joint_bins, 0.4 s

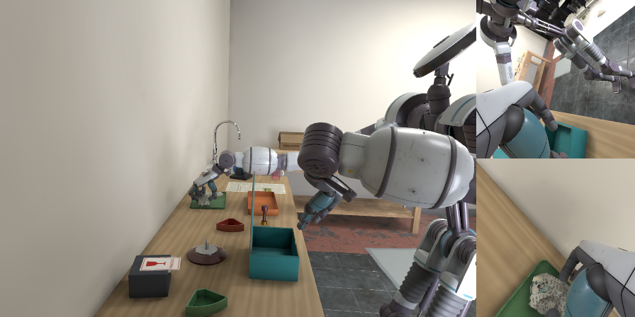R joints 65 34 -32 50 43 -54 -9, 925 -497 27, 2 -14 -99, 99 11 1, 29, tips 24 24 135, 25 91 135, 9 56 81. L joints 81 71 -62 92 129 -93 -124, 604 400 281, 31 -35 -88, 74 67 -1, 24, tips 21 -27 153, 22 -89 155, 9 -54 93. Torso joints 538. Base. Camera 829 1202 598, -5 -98 -20, -100 4 3

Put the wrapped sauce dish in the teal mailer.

112 150 135 183 142 121 129 30 128 129 127 128 128 128 128 128 127 128 128 128 129 128 128 128 52 128 128 128 128 128 128 128 128 128 128 128 128 128
